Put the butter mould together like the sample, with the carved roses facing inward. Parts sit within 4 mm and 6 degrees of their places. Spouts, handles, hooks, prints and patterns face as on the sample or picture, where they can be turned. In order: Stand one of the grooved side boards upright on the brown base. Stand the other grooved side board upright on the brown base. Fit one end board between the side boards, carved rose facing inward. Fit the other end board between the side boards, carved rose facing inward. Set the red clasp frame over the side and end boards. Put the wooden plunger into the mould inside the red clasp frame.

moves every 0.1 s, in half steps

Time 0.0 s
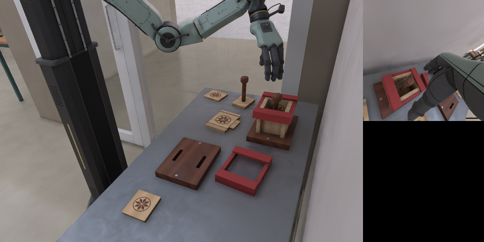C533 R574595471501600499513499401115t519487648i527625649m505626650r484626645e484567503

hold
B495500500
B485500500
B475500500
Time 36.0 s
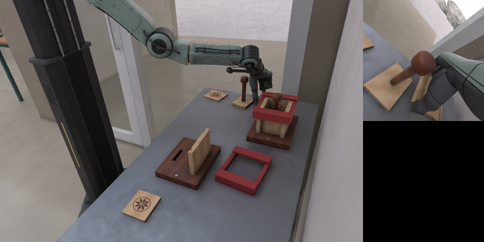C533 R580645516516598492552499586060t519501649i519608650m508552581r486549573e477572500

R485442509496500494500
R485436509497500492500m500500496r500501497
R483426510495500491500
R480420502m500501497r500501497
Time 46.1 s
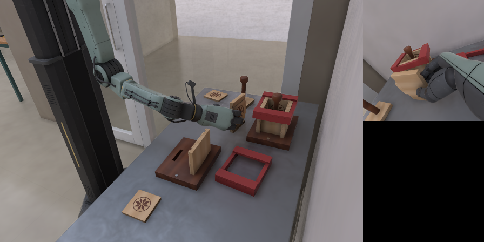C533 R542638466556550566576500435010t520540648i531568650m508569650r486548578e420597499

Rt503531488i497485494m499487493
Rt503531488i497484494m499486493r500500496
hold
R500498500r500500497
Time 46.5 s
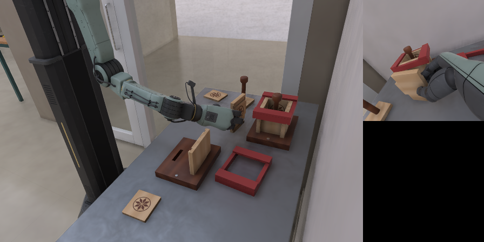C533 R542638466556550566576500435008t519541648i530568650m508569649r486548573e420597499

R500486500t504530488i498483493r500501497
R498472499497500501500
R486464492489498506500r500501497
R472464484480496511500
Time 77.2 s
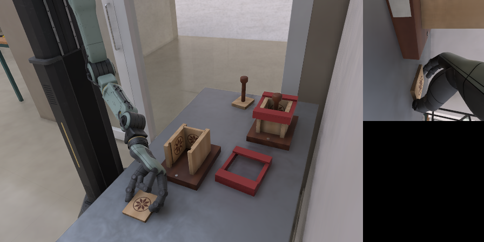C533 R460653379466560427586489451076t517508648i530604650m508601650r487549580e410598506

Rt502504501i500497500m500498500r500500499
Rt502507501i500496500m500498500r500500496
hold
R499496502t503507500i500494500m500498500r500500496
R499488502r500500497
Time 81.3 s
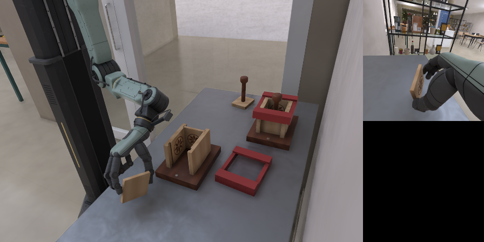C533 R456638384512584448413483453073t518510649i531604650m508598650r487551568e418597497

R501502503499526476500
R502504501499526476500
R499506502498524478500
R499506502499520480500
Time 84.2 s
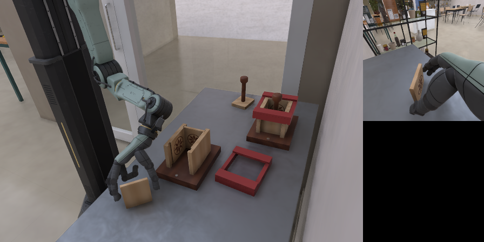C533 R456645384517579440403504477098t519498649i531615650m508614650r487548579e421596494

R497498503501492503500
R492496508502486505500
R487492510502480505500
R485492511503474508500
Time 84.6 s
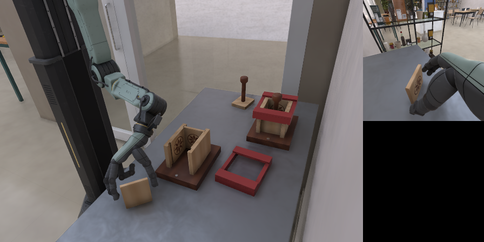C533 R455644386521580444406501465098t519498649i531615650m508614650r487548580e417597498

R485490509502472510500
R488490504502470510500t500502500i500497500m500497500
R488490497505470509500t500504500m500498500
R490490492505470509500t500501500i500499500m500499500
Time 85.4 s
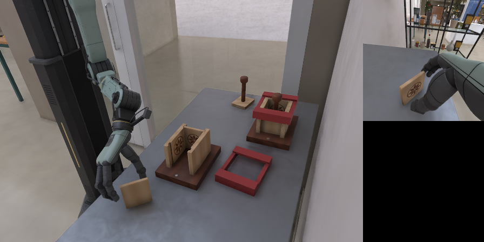C533 R451640383531587463433493426085t520504649i531608650m508608650r487548580e410598506

R499490487502470510500t500504500i500495500m500495500
R501490487502470510500t500504500i500494500m500495500
R502490490503470508500t500504500m500496500
R504490491505470509500t500504500i500496500m500495500
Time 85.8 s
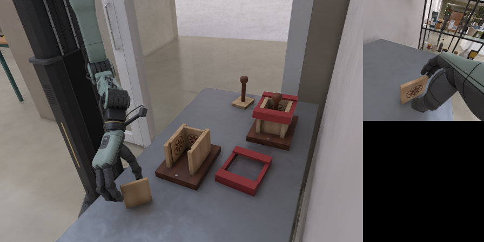C533 R451639382533591473452491413074t520509649i531601650m508602650r487548580e411598505

R504490491504470510500t500504500
R504490491502468510500t500504500i500495500m500495500
R505488493503468508500t500504500i500495500m500495500
R506488496505470509500t500504500i500495500m500495500
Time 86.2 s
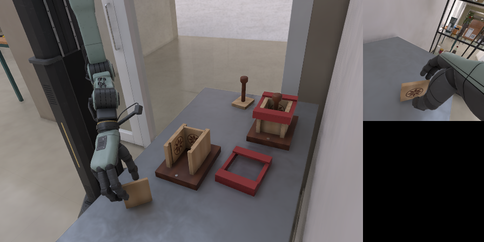C533 R452636380531594484475491404063t520513649i531595650m508596650r487548580e411598501

R506490496504470510500t500504500i500496500m500496500
R506490496504470510500t500504500i500495500m500495500
R508490497505470509500t500504500
R507490499505470509500t500504500i500496500m500496500
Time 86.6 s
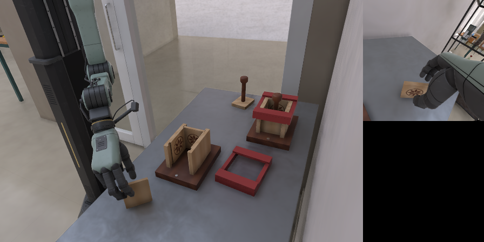C533 R454634380527596494499494400053t520518649i531590650m508590650r487548580e412597496

R507490499505470509500t500504500
R507492499505470509500t500506500i500496500m500496500
R508490497505470509500i500495500m500495500
R509494499505472509500t500506500m500495500
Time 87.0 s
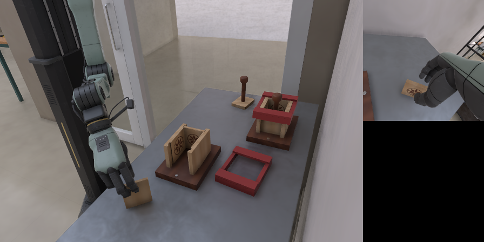C533 R455632380520598503522498402042t520524649i531585650m508585650r487548580e413596490

R509498499503476508500t500508500i500495500m500495500
R506504500502482505500t500505500i500496500m500495500
R506514502t500505500i500496500
R503520503500498500500t500505500i500495500m500495500
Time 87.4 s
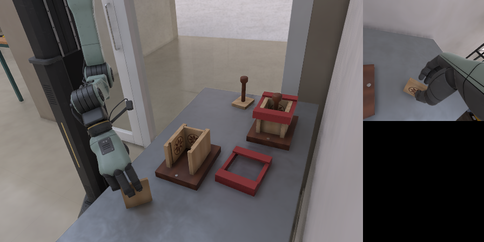C533 R456634380516598506533500405029t520531649i531580650m508579650r487548580e414595486

R502514501m500495500
R500506500t500505500i500495500m500495500
R500502500t500505500i500495500m500495500
Rt500505500i500495500m500495500
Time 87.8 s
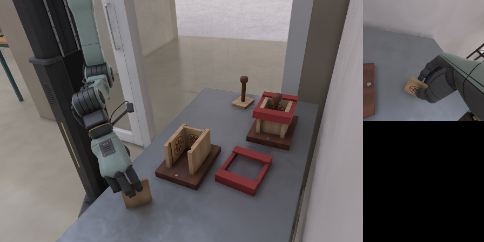C533 R457636380517598506533500405016t520537649i531573650m508572650r487548580e414595486

Rt499505500i500495500m500495500
Rt499505500i500495500m500495500
Rt500505500i500495500m500495500
Rt500501500i500495500m500499500
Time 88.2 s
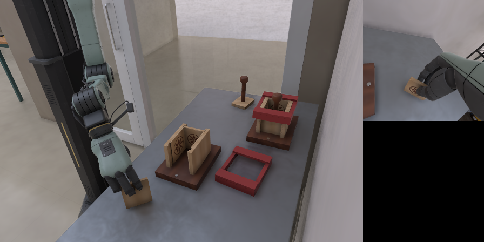C533 R457636380517598506533500405008t519541650i531568650m508568651r487548580e414595486

Rt500504499i499498500m500498499
Rt501513496i499496498m500494497r500500498
Rt502522492i498492496m500491495r500500496
Rt503525491i498489496m499489495
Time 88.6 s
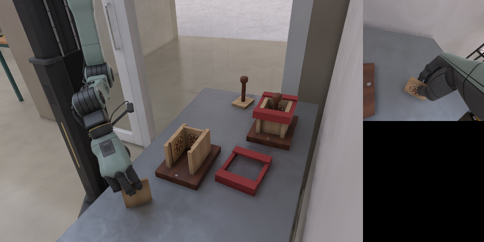C533 R457636380517598506533500405005t520543649i531568650m509567650r487548577e414595486

R502488501i498489496m499489495r500500496
R503470503500502500500t502523492r500500497
R515456515499512502500r500500497
R531448530501522503500m499488494r500501497
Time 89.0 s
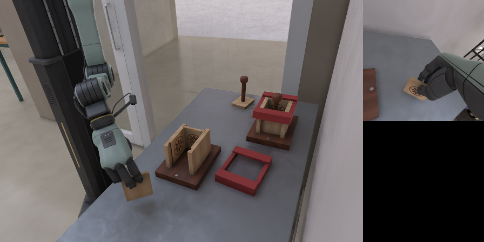C533 R459629383516599505527500404005t520544649i531567650m509567650r487548573e415595487

R543446542501530503500
R550444547500534504500r500501497
R551446549500536504500
R550446547500536504500r500501497
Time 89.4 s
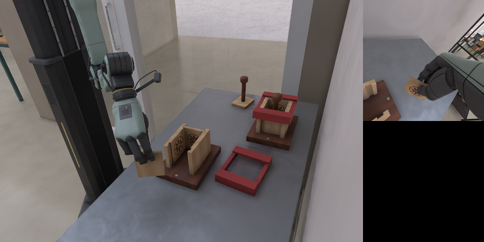C533 R469617393514599500501500400005t520544649i531567650m509567650r487550569e418596491

R552446547502536505500
R552446547502536505500
R554450546502536505500r500502499
R556454547503536503500
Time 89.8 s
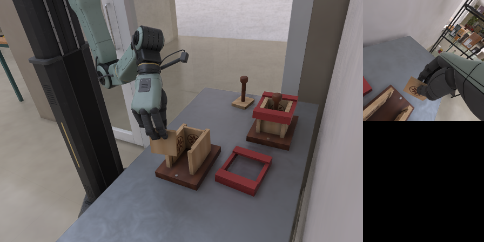C533 R481605403511599497473500404005t520544649i531567650m509567650r487552567e427594489

R556464543503534503500
R553474535502530505500
R539492525501522503500
R524510514502512501500
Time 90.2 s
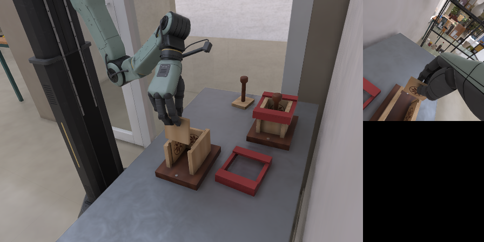C533 R490602410508600495454500411005t520544649i531567650m509567650r487552567e438591486

R508514506502504501500
R502506501
hold
hold
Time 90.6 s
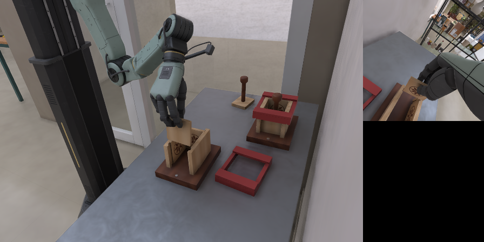C533 R491603410508600496453500412005t520544649i531567650m509567650r487552567e438591486

R500504500497500501500
R500508500497500503500
R500510500
R500510500
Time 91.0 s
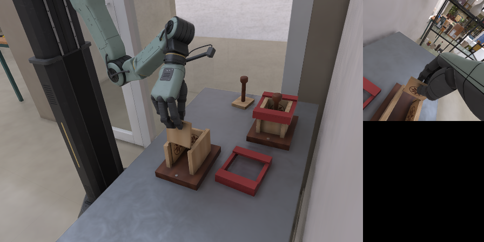C533 R491605410507600494453498412005t520544649i531567650m509567650r487552567e438591487

R500510500
R501508498
R503506497
R505504498498500499500
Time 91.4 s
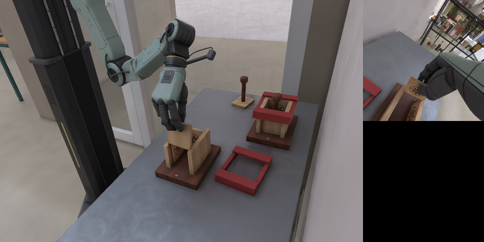C533 R491607409507600494453498412005t520544649i531567650m509567650r487552567e438591487

R502506501497500497500
R497510503496500494500
R492512503497500492500
R492512503499500493500
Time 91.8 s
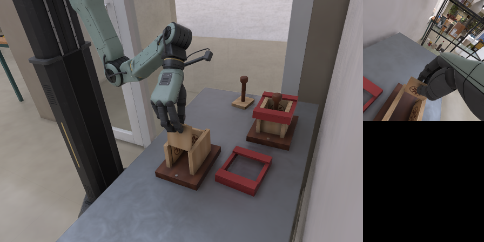C533 R491608410510599492453498412005t520544649i531567650m509567650r487552567e435593489

hold
R499504502498500499500
hold
hold
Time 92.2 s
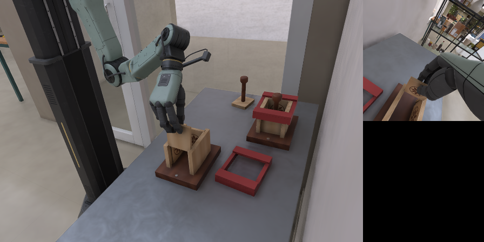C533 R490609410512599491453497412005t520544649i531567650m509567650r487552567e433593490

R497514501500500496500t504526489i497487494m498487493
R495528502499500493500t504532486i496484493m498484492
R495542502498500495500t505533486
R498550499499500497500
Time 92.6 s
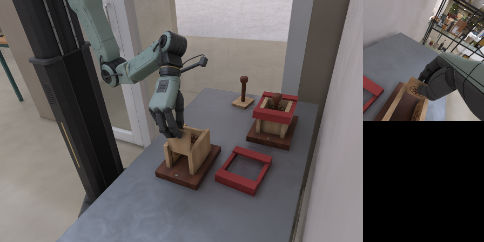C533 R490615410516598489453498412004t520544649i530567650m508567650r487552567e429595493

R500556500i497483493
R500556500
R502548501
R502540501
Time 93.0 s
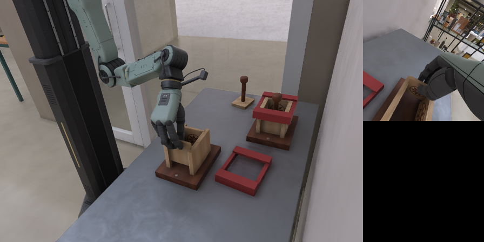C533 R490625410516598490453498412004t520544649i530567650m508567650r487552567e426595495

R502532501
R502530501
R502528501
R501524503
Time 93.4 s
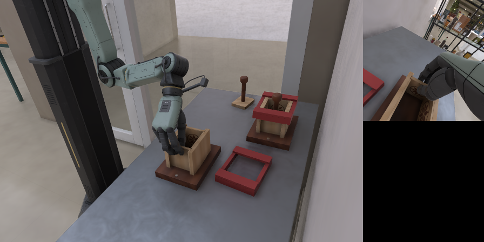C533 R490630410516598489453498412004t520544649i530567650m508567650r487552567e425596496

R501518503
hold
hold
R500512500t502517494i499491497m499492496
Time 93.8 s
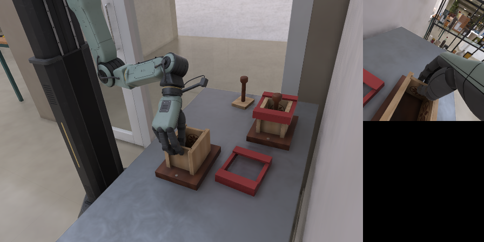C533 R490630410516598489453498412004t520544649i530567650m508567650r487552567e425596496

R501508498t501500500i500499500m500499500
Rt500499500i500501500m500501500
R502508501
Rt500500499i500501500m500501500
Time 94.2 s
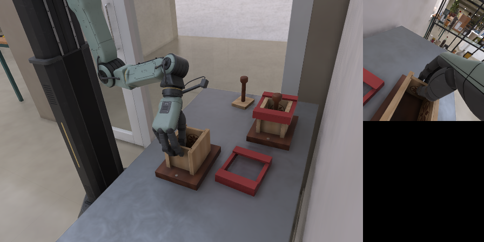C533 R490631410516598490453498412008t520542649i531569650m508569650r487552567e425596496

Ri500501500m500501500
R500500500t500496500i499505500m500505500r500500501
Rt500492500i500509499m500510499r500498505
Rt500491501i500510500m500510500r500496508
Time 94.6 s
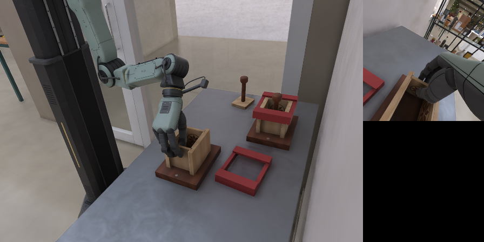C533 R490631410516598490453498412021t520536649i531576650m508576649r487551570e425596496

Rt500494500i500506500m500506500r500497508
Rt500498500r500499506
R500494500r500500504
R500484500r500500503
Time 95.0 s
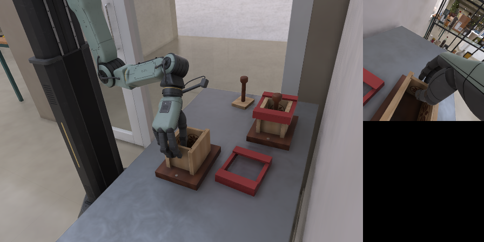C533 R490630410516598490453498412029t520532649i530580650m508580650r487548578e425596496

R500472500
R500460500
R500458500
R500464500
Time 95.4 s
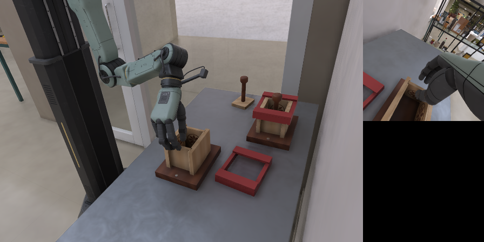C533 R490622410516598489453498412029t520532649i530580650m508580650r487548579e427595495

R500478500
R500490500
hold
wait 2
Rt500494502i501508501m500503501r500500501
